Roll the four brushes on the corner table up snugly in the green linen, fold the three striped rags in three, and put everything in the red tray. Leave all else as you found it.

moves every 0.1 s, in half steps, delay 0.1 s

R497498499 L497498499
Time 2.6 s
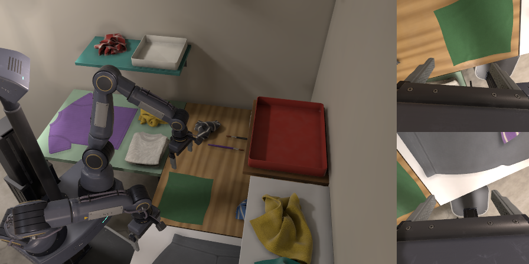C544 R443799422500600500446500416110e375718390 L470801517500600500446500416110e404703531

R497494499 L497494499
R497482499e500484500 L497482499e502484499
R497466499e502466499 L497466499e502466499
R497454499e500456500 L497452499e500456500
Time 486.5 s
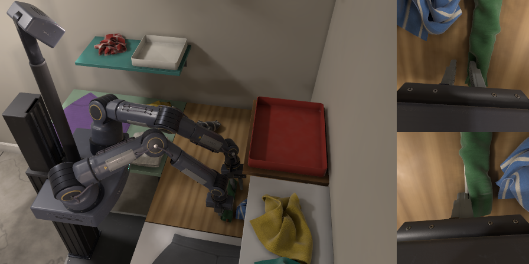C544 R512848479505600508598497479000e448742486 L533845510520596481405524521024e460739514

R500498507
R501498509
R502498511
R503500512
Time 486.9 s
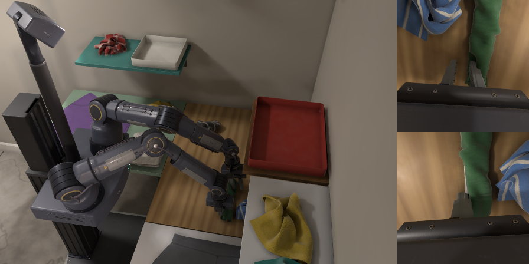C544 R512848480505600508598497479000e448742486 L533845510520596481405524521024e460739514

R503500512e501502495
R501498509e501500495
Re502502496 L497502499
R499498503
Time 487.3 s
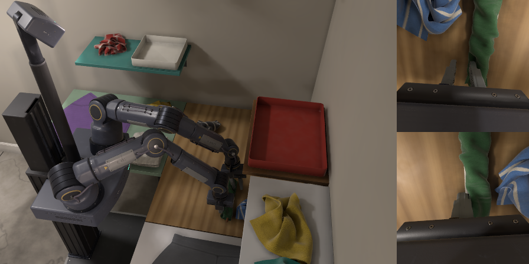C544 R513848482505600508598497479000e448742486 L533845510520596481405524521024e460739514

hold
hold
hold
hold
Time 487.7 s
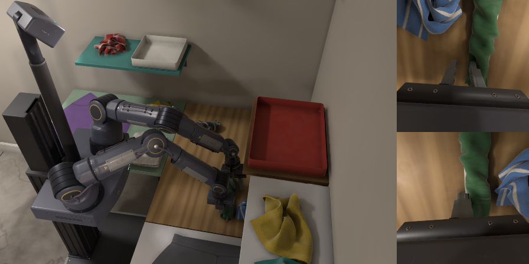C544 R513848482505600508598497479000e448743486 L533845510520596481405524521024e460739514

hold
hold
hold
hold
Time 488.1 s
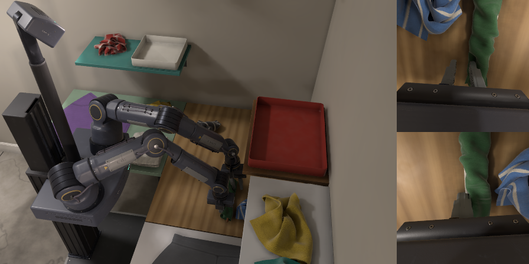C544 R513848482505600508598497479000e448743486 L533845510520596481405524521025e460739514

hold
hold
hold
hold
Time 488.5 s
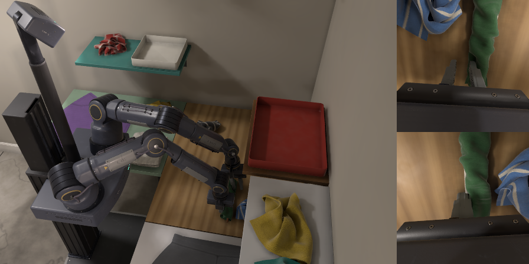C544 R513848482505600508598497479000e448743486 L533845510520596481405524521024e460739514

hold
hold
R496496498 L497494502502498499500
R493494497 L497484507503498501500e499492503
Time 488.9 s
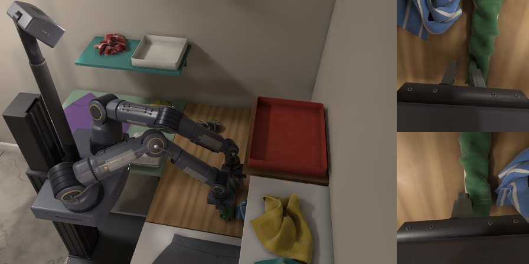C544 R513848482505600508598497479000e448743486 L533845510520596481405524521024e460739514

R492490495 L498476508504500502500e498488504
R492488495 L499474510504500502500e499490503
R494486494 L501478509504500502500e499494503
R493488492 L500482512504500502500e500496504
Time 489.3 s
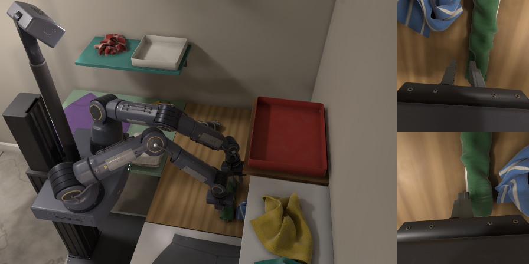C544 R512847482505600508598497479000e447740486 L533841512519597484405522520025e459737514

R494488490 L497490518505498504500e505500509
R496484486499500498500 L492494526504498507500e508506509
R497482483 L487500533505500509500e507510508
R499480482 L484500540505500509500e507508508
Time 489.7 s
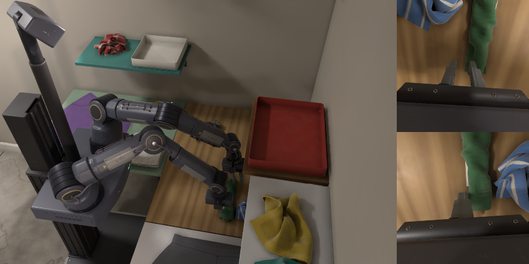C544 R512844479506600508598496479000e447738486 L533839516516598487404518520025e460736516

R498480480 L484500543503500510500
R498480478499500498500 L483500545503500510500
R499482482 L483498541505500509500
R499486487 L485498533504500507500
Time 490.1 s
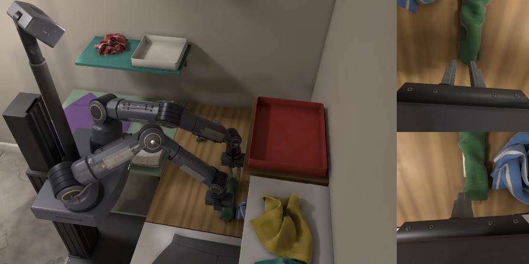C544 R512840475506600507598495479000e447734484 L530839525509599490403511521025e461736518

R497492490 L493498519
L497498507501500502500
hold
R500498500
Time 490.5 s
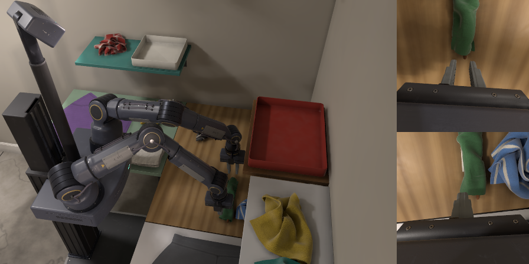C544 R512839473507600507598495479000e446732484 L528839529506599492402507521025e462736519

hold
L497500499500500500497
R499504503 L497506499
R504510507498500501500 L495512499
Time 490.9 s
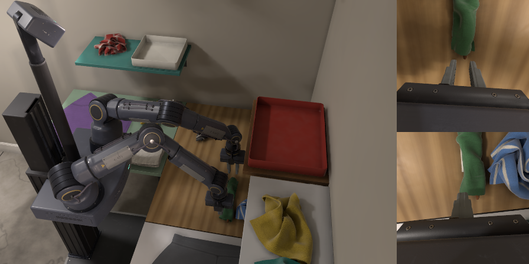C544 R512838473507600507598495479000e447733484 L528839529505600492402507521025e462736519

R506514510497500502500 L495516499501500502500
R508516509 L495518499
R505516509498500501500 L495518499
R503516505497500502500 L496516498
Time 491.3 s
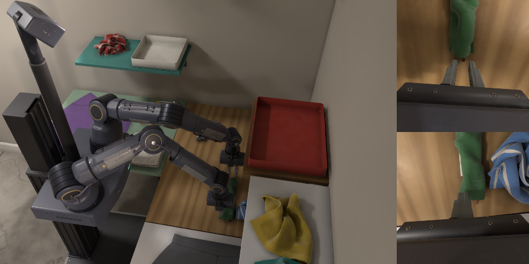C544 R513841475506600506598496479000e447737485 L528843529504600492402506521022e462739519

R502516503 L496516498501500502500
R500518500501500502500 L497514499
R497518499 L497512499499500503497
R497518499 L498510497
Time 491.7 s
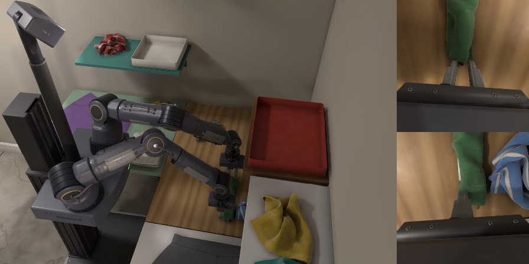C544 R514845476504600504598497480000e448741485 L527847529504600493402505521022e463742519

R497516499 L499508498501500502497
R496518500499500503500 L498504501
L498500501
R497504499
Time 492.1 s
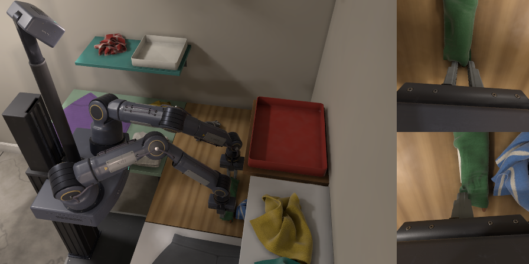C544 R514848476503600505598498480000e449744484 L527849529502600493402503521019e464744519

hold
hold
L499500498500500500495
hold
L498498501
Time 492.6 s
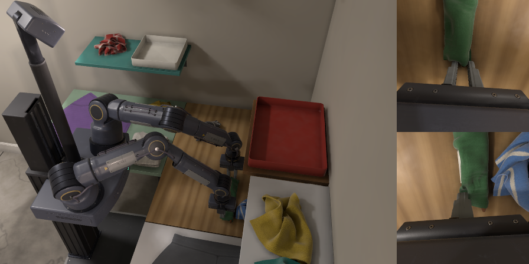C544 R514848476503600504598498480000e449744484 L527849528502600493402504521019e464744519

hold
L498498501500500500496
hold
L497498499500500500497
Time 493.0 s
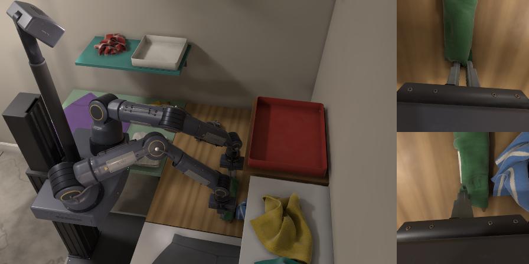C544 R514848476503600504598498480000e449744484 L527849529502600493402503521011e464744520

hold
L499498498500500500497
L499498498500500500497
hold
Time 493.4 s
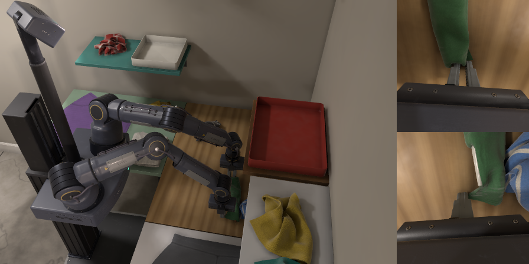C544 R514849476503600505598498480000e449745484 L527849529502600492402503521011e464744520

hold
hold
hold
hold
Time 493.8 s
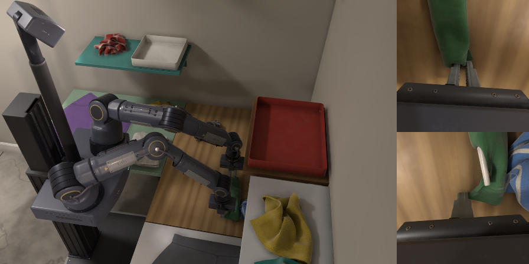C544 R514849476503600505598498480000e449745484 L527849529502600492402503520011e464744520

hold
hold
hold
L499498503
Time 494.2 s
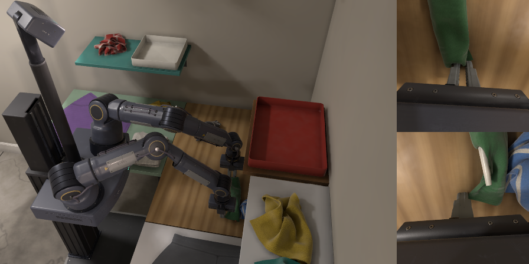C544 R514849476503600505598498480000e449745484 L527849529502600492402503520011e464744520

L500498507
L502498511
L502498511
L501496509
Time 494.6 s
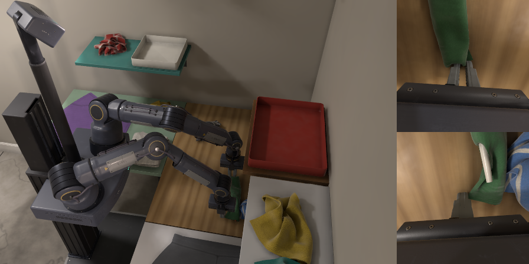C544 R514849476503600505598498480000e449745484 L528849530502600492402503520011e464744520

L501496509
L501498509
R497500499 L501498509
L499498510
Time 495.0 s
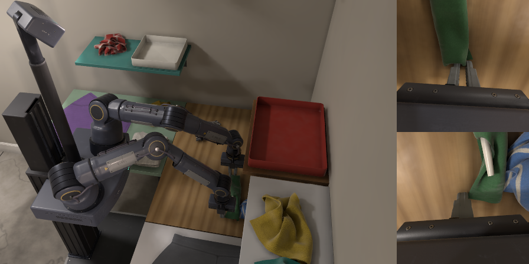C544 R514849476503600505598498480000e449745484 L528848532502600492402503520011e465744522

L501498509
L501498509
L501498509
L502496511
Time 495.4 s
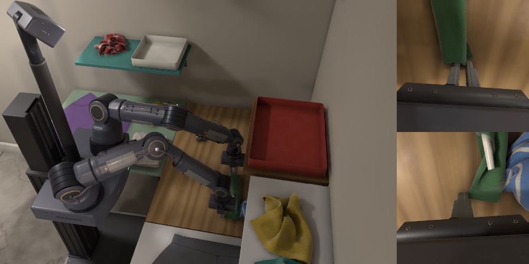C544 R514849476503600505598498480000e449745484 L529849534502600492402503521011e465745523

L502496511
L501496509
L501498509
L502498511
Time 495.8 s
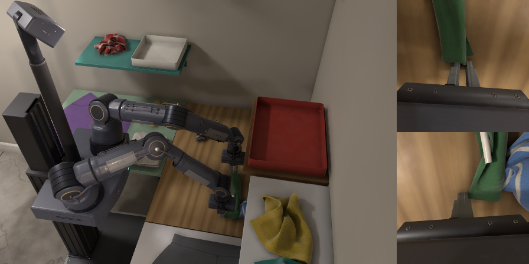C544 R514849476503600505598498480000e449745484 L529848536502600492402503521011e466745524

L502498511
L501498509
L501496509
L501496509
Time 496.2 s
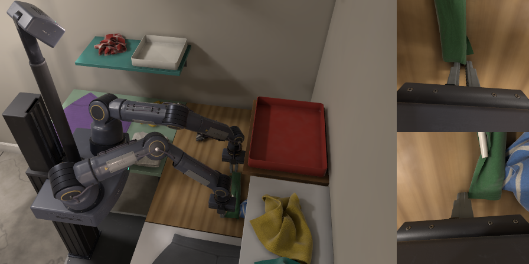C544 R514849476503600505598498480000e449745484 L530848538502600492402503521011e466745525

L501498509
L501498509
L500498507
hold
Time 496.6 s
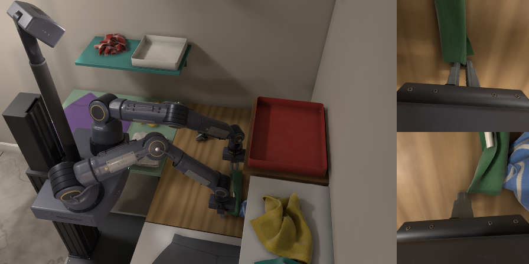C544 R514849476503600505598498480000e449745484 L531848540502600492402503520011e467745527

L498498501
hold
hold
hold
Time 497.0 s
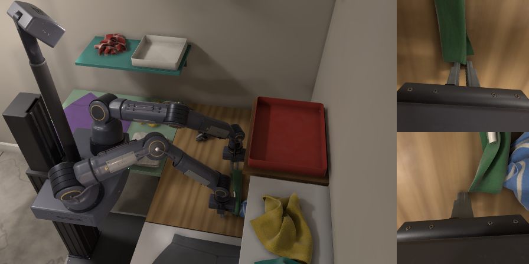C544 R514849476503600505598498480000e449745484 L531848541502600492402503520011e467746527

hold
hold
hold
hold
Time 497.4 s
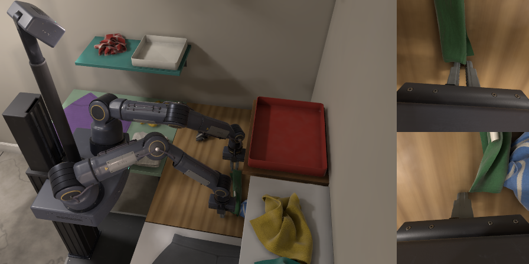C544 R514849476503600505598498479000e449745484 L531848541502600492402503520011e467746527

hold
hold
hold
hold
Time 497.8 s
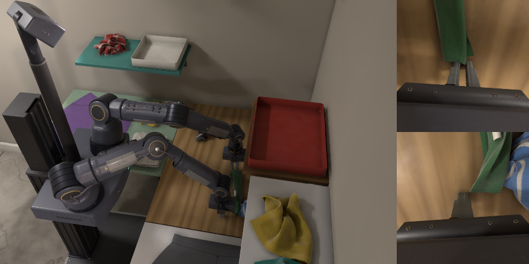C544 R514849476503600505598498479000e449745484 L531848541502600492402503520011e467746527

hold
hold
hold
hold
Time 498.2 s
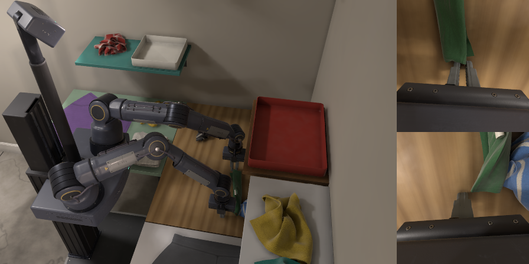C544 R514849476503600505598498479000e449745484 L531848541502600492402503520011e467746527

hold
hold
hold
hold
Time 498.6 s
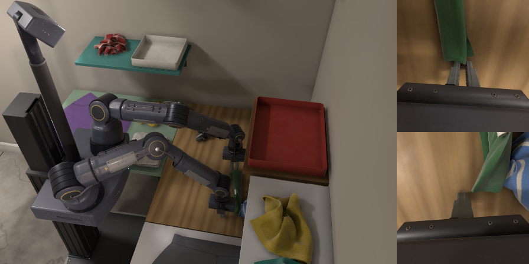C544 R514849476503600505598498479000e449745484 L531848541502600492402503520011e467746527

hold
hold
hold
hold
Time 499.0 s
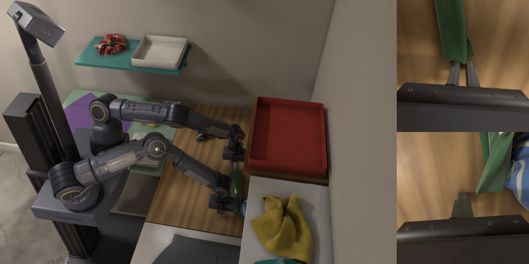C544 R514849476503600505598498479000e449745484 L531848541502600492402503520011e467746527

hold
hold
hold
hold
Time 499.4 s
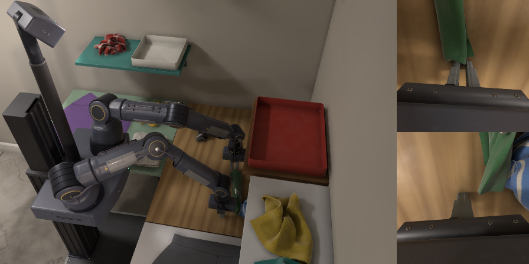C544 R514849476503600505598498479000e449745484 L531848541502600492402503520011e467746527

hold
hold
hold
hold
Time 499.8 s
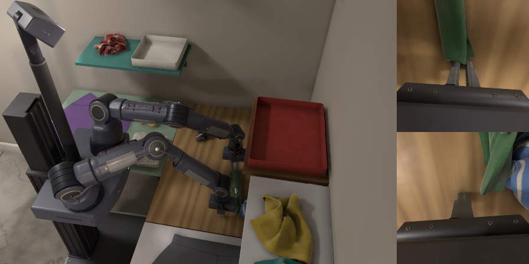C544 R514849476503600505598498479000e449745484 L531848541502600492402503520011e467746527

hold
hold
hold
R496486493500500500510
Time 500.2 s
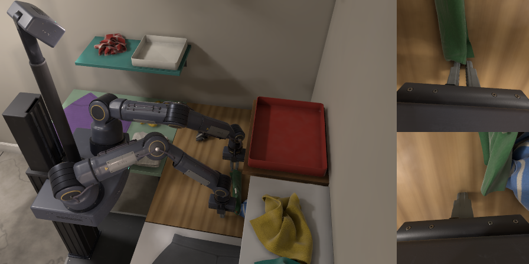C544 R514849476503600505598498479000e449745484 L531848541502600492402503520011e467746527

R496472486500500500520
R498462485
R499462487502500499535
R503462489500500493500e495466491
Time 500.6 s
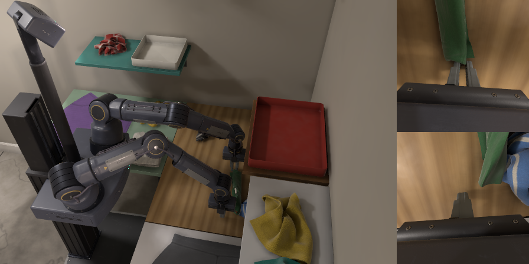C544 R514845474503600505598498479005e449741484 L531848541502600492402503520011e467746527

R504464491502500487531
R506462494502500485500
R509462492502500485517
R510464494502498485500
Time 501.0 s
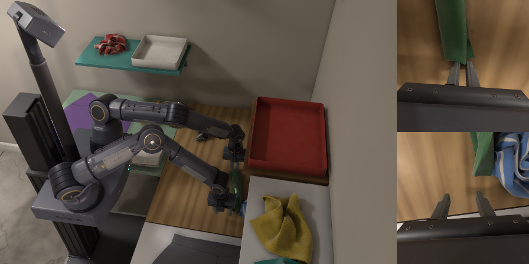C544 R515837472510599506597491479050e447732483 L531848541502600492402503520011e467746527

R511466495504498484516
R511470495504500484500
R509474495502500485500
R502484496501500490500
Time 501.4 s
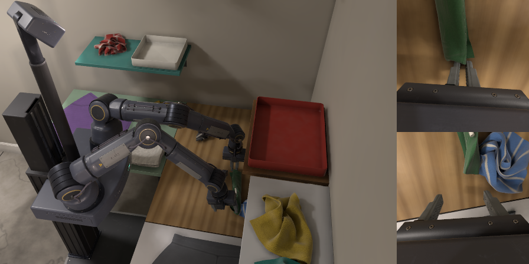C544 R518830471522597509596480480080e444724481 L531848541502600492402503520011e467746527

hold
hold
hold
R506504517502500503485
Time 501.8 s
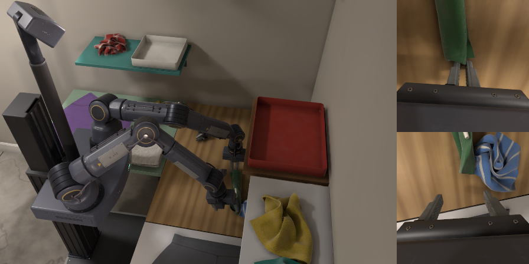C544 R518828471526596509595476480080e443722481 L531848541502600492402503520011e467746527

R515510536504500507471
R519514547505498509500
R518516550505498509460
R516518542504500507463
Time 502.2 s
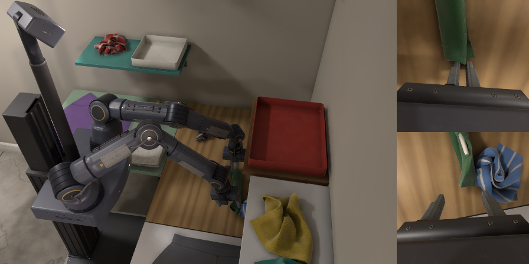C544 R522830479521597512596481480066e445728483 L531848541502600492402503520011e467746527

R514518534504500507500
R509520523503500505500
R506520513
R505522509
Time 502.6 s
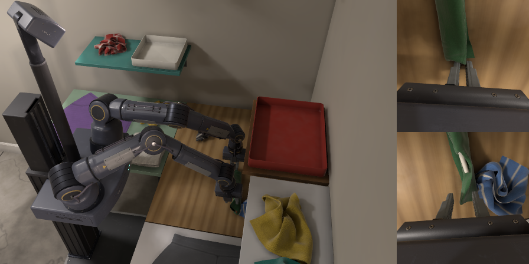C544 R525835485517598514597486479036e447736484 L531848541502600492402503520011e467746527

R504524507
R502524503
R502522503500500500497
R501514502
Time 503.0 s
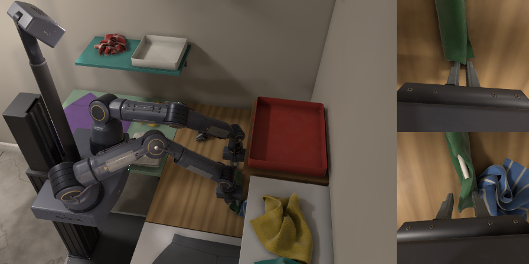C544 R526840487517598514597486479036e449742484 L531848541502600492402503520011e467746527

R498510501
hold
hold
hold
